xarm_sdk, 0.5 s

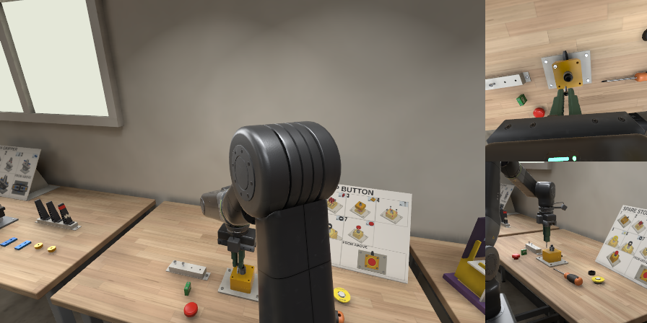R 398 286 113, 0 0 -100, 12 -99 0, 8. Base. Camera -85 41 639, 85 40 -34, 43 -90 0
arm.set_servo_cartesian([398.3, 285.8, 113.0, 179.9, 0.0, 7.1])
arm.set_gripper_position(61)
base.move(0.0, 0.0, 0.0)

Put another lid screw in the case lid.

arm.set_servo_cartesian([401.2, 250.6, 102.8, 180.0, 0.1, 32.3])
arm.set_gripper_position(0)
